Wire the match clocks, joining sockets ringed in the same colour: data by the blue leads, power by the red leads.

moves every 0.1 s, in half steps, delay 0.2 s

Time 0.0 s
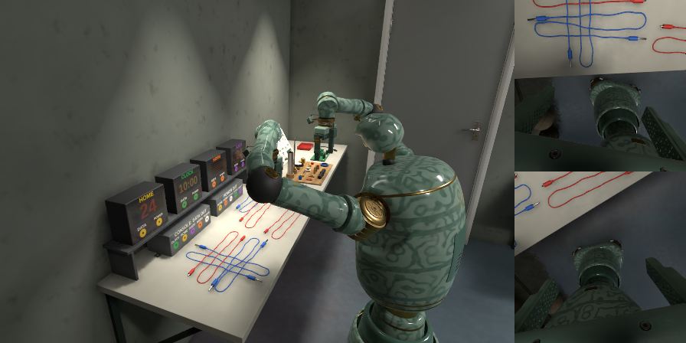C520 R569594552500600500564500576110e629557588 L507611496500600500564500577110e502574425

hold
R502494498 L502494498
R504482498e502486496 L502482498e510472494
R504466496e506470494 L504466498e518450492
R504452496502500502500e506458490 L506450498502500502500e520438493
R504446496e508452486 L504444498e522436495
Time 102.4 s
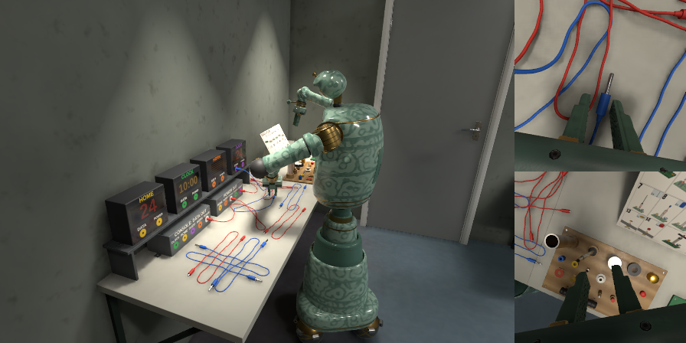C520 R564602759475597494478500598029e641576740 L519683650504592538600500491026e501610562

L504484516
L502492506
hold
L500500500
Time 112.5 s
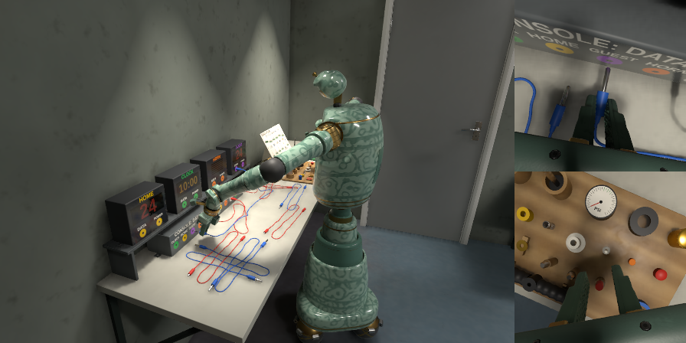C520 R598660770475597495479500598029e656565733 L435680540465592516540500592013e511592505

L490498504
L490498506
L490500504
L490498504
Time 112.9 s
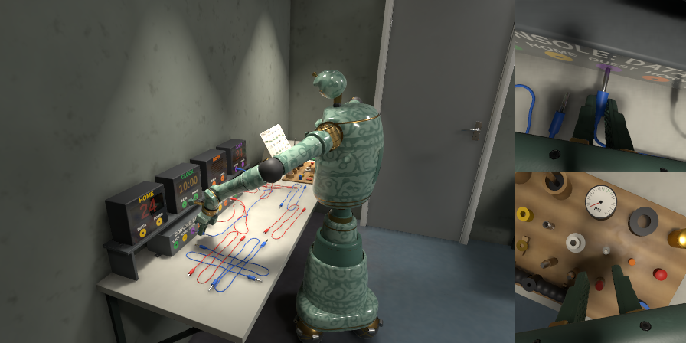C520 R598660770475597495479500598029e656565733 L433680541465592516540499592013e510593507

L490498504
L490498504
L490498506
L486498506
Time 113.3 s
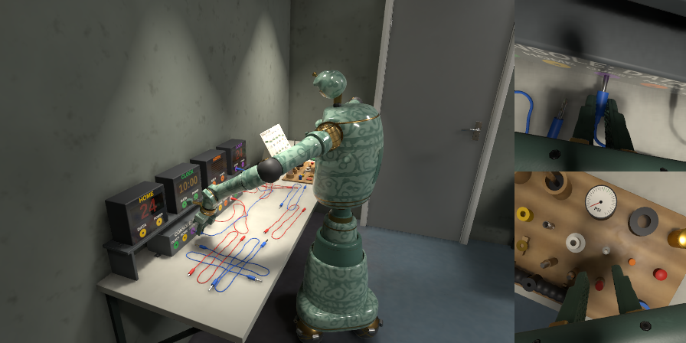C520 R598660770475597495479500598029e656565733 L431680541465592516540499592013e509594509

L486498506
L488498506
L486498506
L482498508
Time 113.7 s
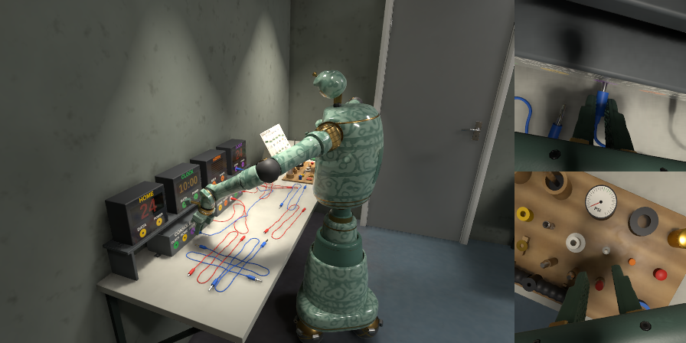C520 R598660770475597495479500598029e656565733 L429680542465592516540499592013e508595511

L480498507
L482498508
L484498508
L484498508
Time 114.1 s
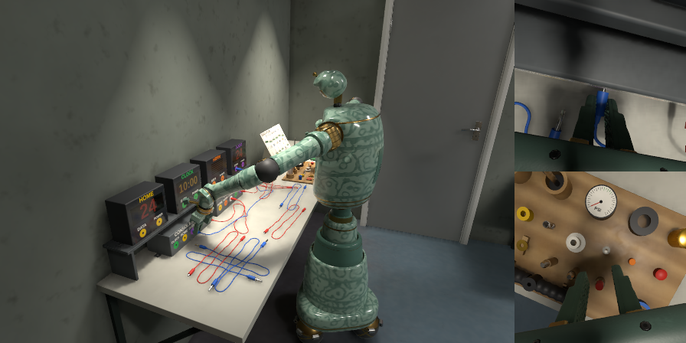C520 R598660770475597495479500598029e656565733 L427680543466593516540499592013e507596513

L480498509
L476498509
hold
L478498507
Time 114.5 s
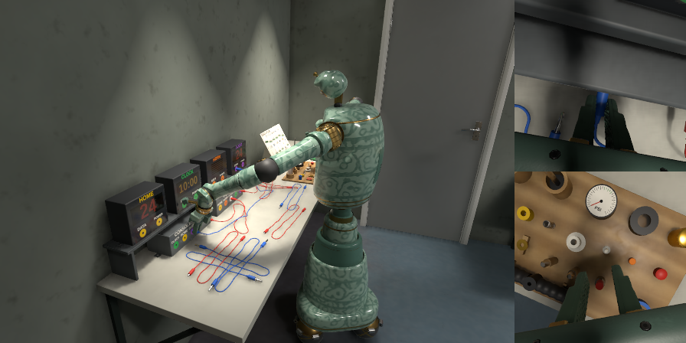C520 R599660769474597495479499598029e656565733 L427680543466593515540499592013e506596515

L482498506
L486498506
L490498504
L492498504
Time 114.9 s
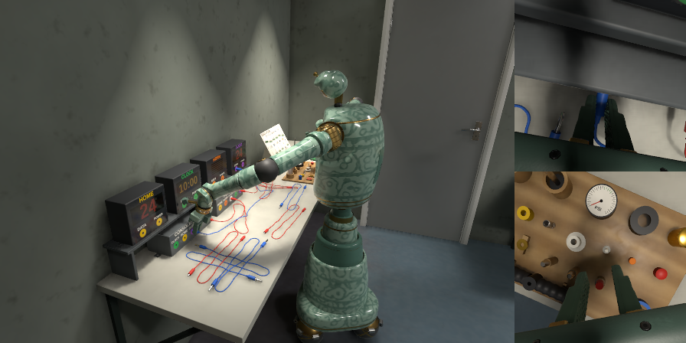C520 R599660769474597495479499598029e656565733 L427680543467593515540499592013e506596515

L496498502
L500498500
hold
L500498500
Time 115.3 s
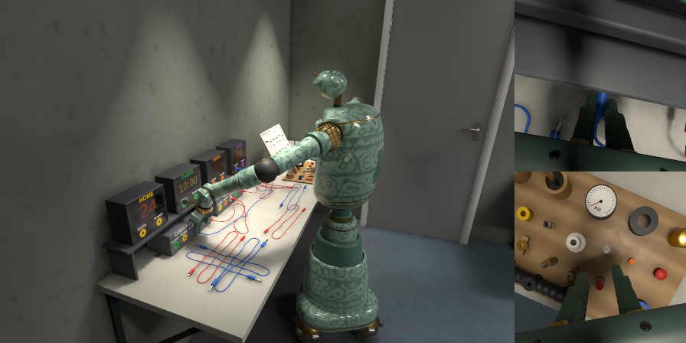C520 R598660770475597495479500598029e656565733 L426680543466593515540500592013e506596514

hold
hold
R498492492500496500500 L500498500500500500513
R497484480500490502500
R493470464498482504500
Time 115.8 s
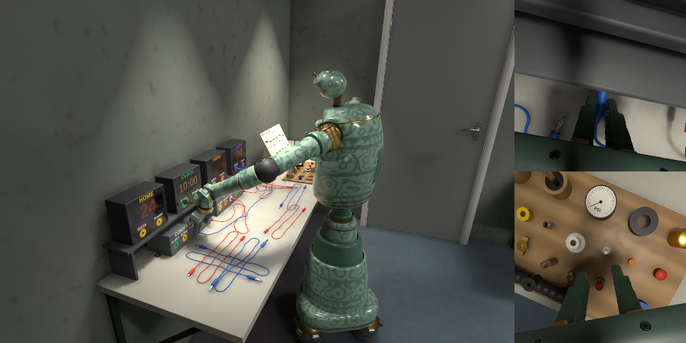C520 R598660770475597495479500598029e656565733 L426680543465592516540499592013e507596513

R489458452498474504500 L504496498
R486450438498468506500 L508484496
R484446428496464506497e525480479 L516472492
R484446426496462506500 L530460489
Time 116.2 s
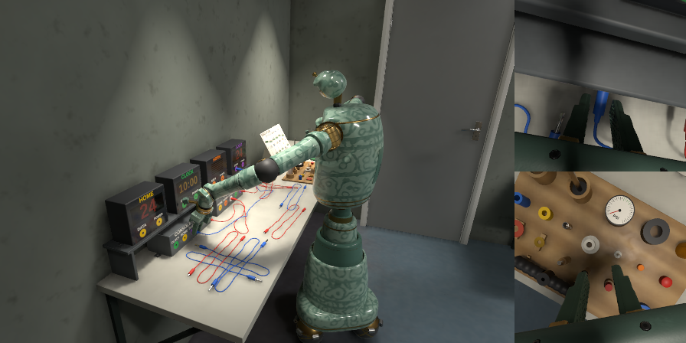C520 R597654763474596491467500594029e659561730 L427680543465593516540500592026e507596513

R484452426494460506500 L543454481
R484458426494460506500 L557452474
R484464426494462504500 L573454468
R486468432494466504500 L585458464
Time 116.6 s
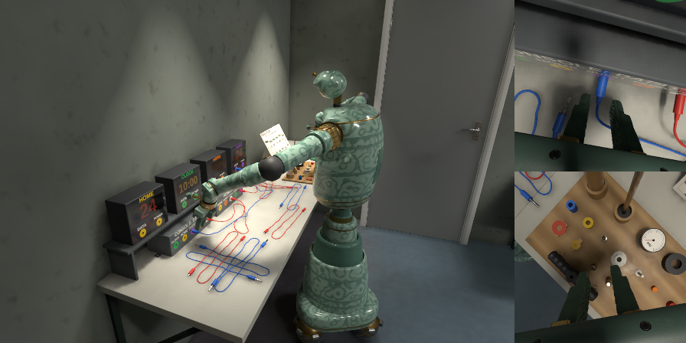C520 R594644749473595484445499584026e664557726 L431673541465592515540500592026e511590505

R488472440494468504500 L591460462
R491480456496476504500 L585466464
R493488472498486502500 L571470468
R496494486498492500500 L553480477
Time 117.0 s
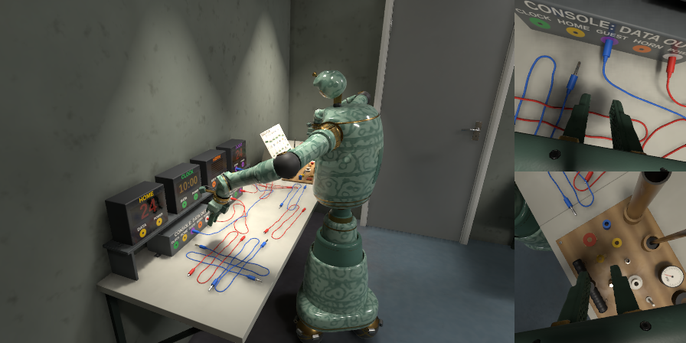C520 R590636732477593472423500564026e665556725 L449662533464592515540500592026e525582490

L534488487
L516494494
hold
hold
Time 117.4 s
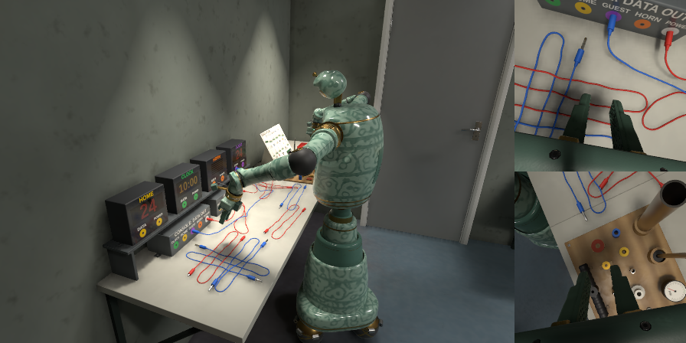C520 R589634728479593470418500558026e665556725 L461658528465592515540500592026e536578484

R500498500
hold
hold
B500502501
B500510503
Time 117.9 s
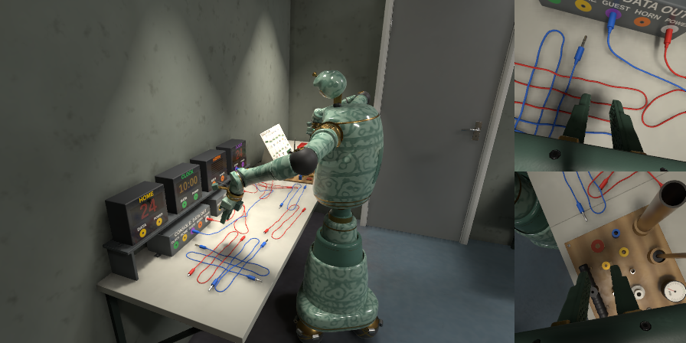C520 R589634728479593469418500558026e665556725 L461657528465592516540500592026e536577483

B499520506
B498530509
B497538512
R500498496 B497544514
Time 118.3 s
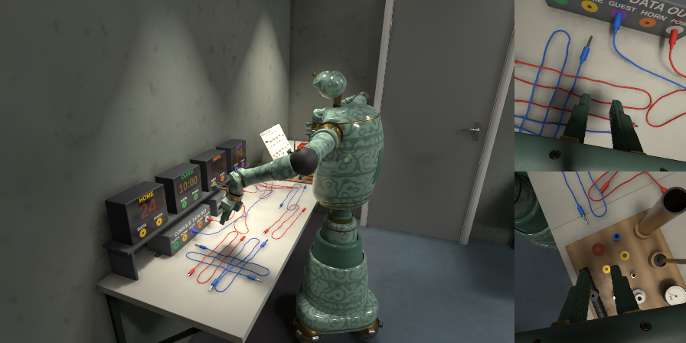C520 R587635725479593469418500557026e662556722 L461657524465592515539500592026e536577479

L500500498 B497547516
B497548516
B497546515
B498542513
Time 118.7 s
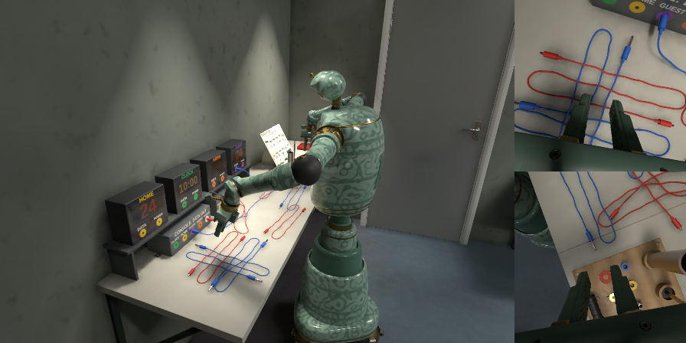C520 R576634706480593468416500554026e651556707 L458657500464592514535500594026e535577459

B498535511
B499526509
B499516505
B500508502
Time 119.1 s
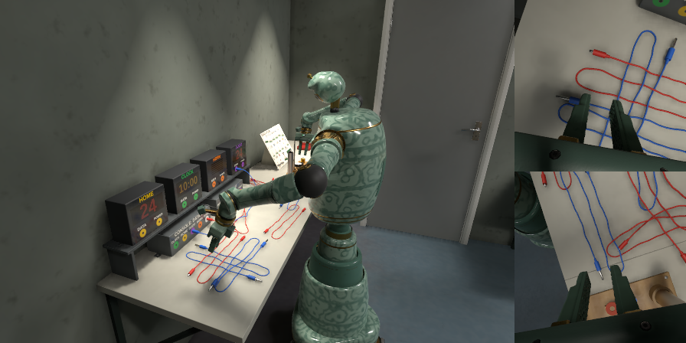C520 R565634687482593468414500550026e641556691 L456658477464592512531499595026e535577439

B500508503
B501517506
B501528510
B502538514
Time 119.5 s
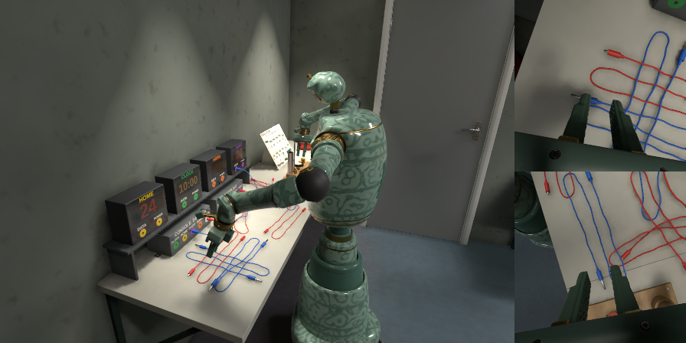C520 R563635683482593467413500549026e638556687 L456657471464592512530500595026e535577433

B502545516
B502549517
B502550517
B502547517
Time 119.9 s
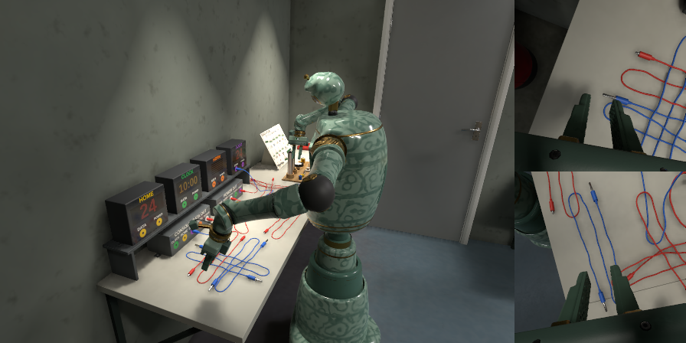C520 R552634667483593467411500546026e628556674 L454658451463592510527500596026e535577417

B502541515
B502533512
B501523508
B501512504
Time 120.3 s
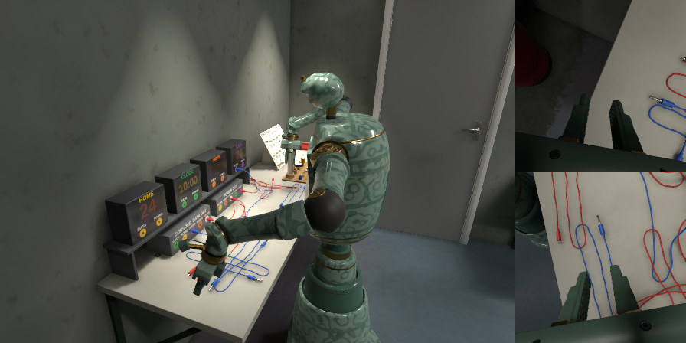C520 R540634645485593466409500542026e615556657 L453658425463592509522499598026e535577395

hold
hold
hold
hold
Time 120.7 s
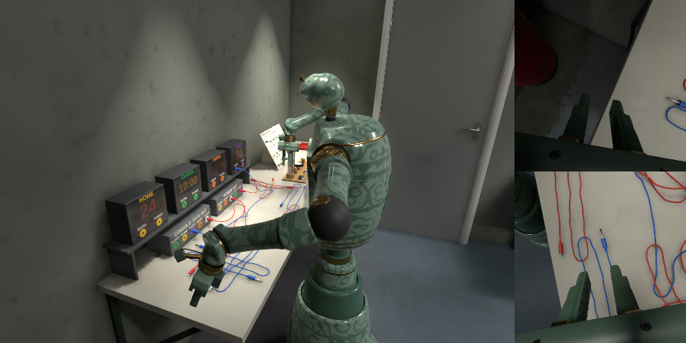C520 R537634639485593466408500540026e611556651 L452658417463592508520499598026e535577388

hold
hold
hold
R500510500
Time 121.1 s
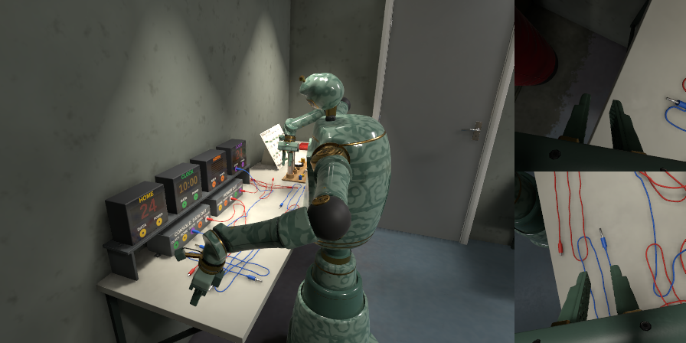C520 R537634639485593466408500540026e611556651 L453658417463592508520500598026e535577389

R500524498
R500546498
R502566500
R502584498
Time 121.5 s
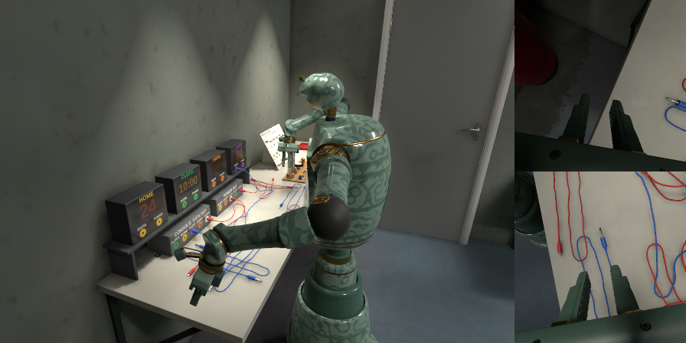C520 R537637639485593466408500540026e611556652 L453658417463592508520500598026e535577389

R500592498
R500586498
R500574498500500502500
R502554498
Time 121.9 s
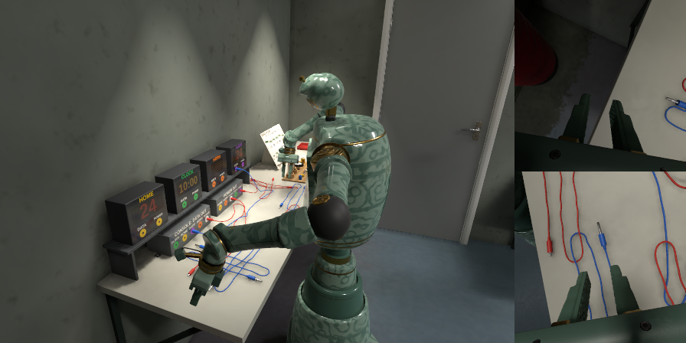C520 R537654639486593465408501540026e605563656 L453658417463592508520500598026e535577389

R502532498
R500514500
hold
hold
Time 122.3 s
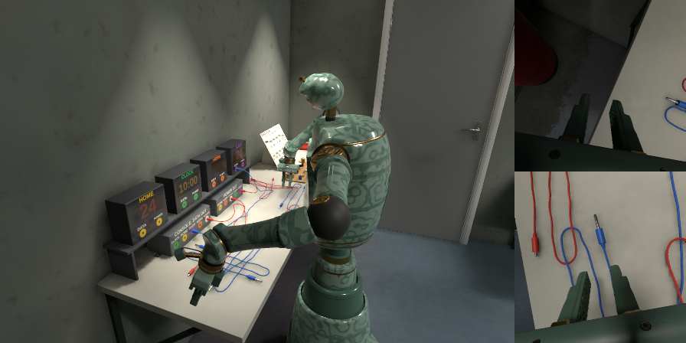C520 R537666638485593465408500540026e600568658 L452657417463592508520500598026e535577389

hold
R496506494
R490516484
R483530470500498500500
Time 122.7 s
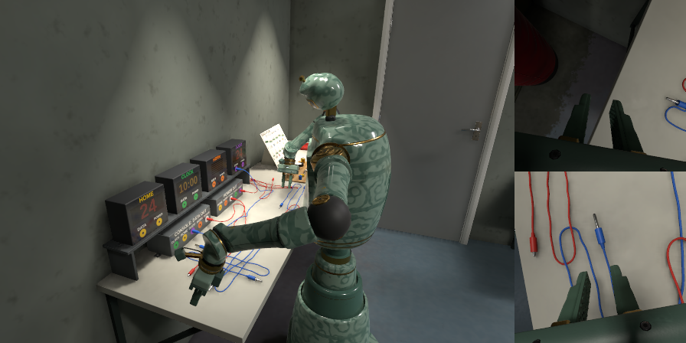C520 R537667638485593466408500540026e600569658 L453658417463592508520500598026e535577389

R477540459500496500500
R475546455500496500500
R477548459
R483546470500498500500
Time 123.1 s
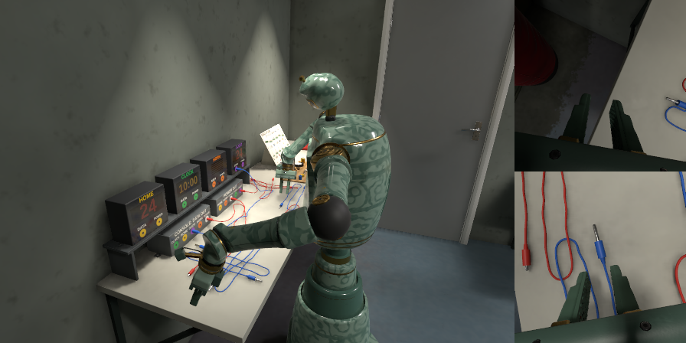C520 R532674631486593465408500538026e595574659 L452658417463592508520500598026e535577389

R490540482
R496528492
R500518498
hold
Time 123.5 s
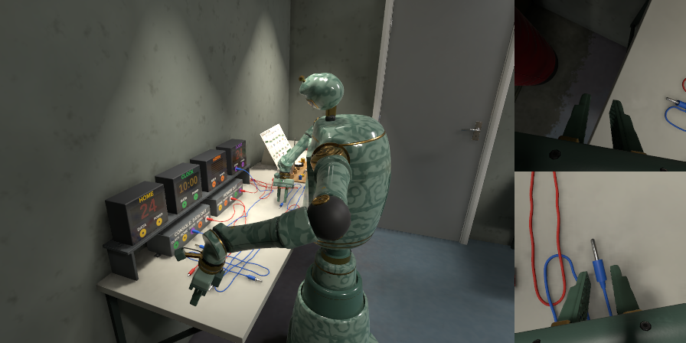C520 R529684626486593465407500537026e588583660 L452658417463592508520500598026e535577389

hold
hold
R500506500
R502514500
hold
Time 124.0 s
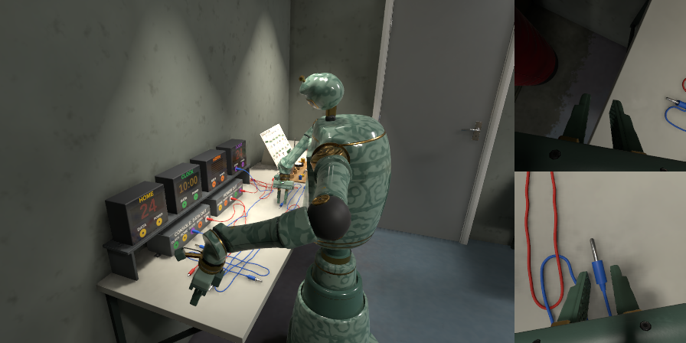C520 R529685626486593465407500537026e588585660 L452658417463592508520500598026e535577389

hold
hold
R500500500500500500474
hold
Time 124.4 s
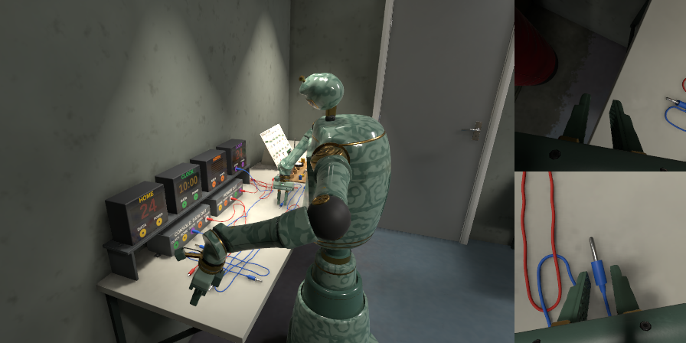C520 R529687626486593465407500537026e587586660 L452658417463592508520500598026e535577389

hold
hold
R502496500
R500488500
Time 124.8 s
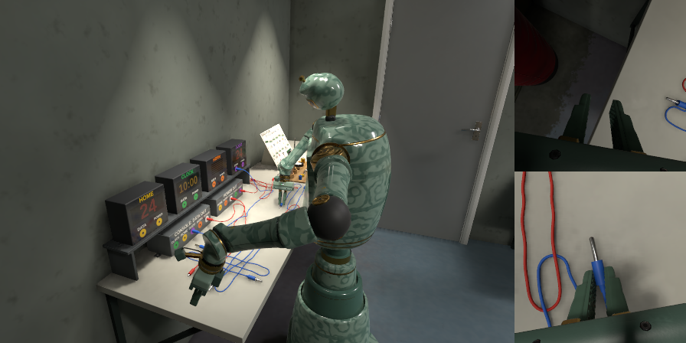C520 R529687626486593465407500537012e587586660 L452658417463592508520500598026e535577389

R496476498500502500500
R492462494500504500500
R480450483500510500500
R467444471500518500500
